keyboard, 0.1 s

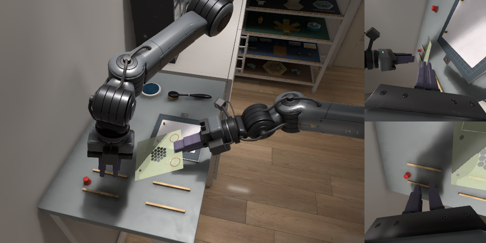R -179 568 381, -23 97 -6, 97 23 10, 20. L -9 564 447, -93 37 -8, 37 93 4, 0. Base. Camera 641, 0 72 69, 100 0 0

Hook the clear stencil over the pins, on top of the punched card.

R> d7 r1 w16 k1 e7 l2 L> d15 f5 w17 e3 j2
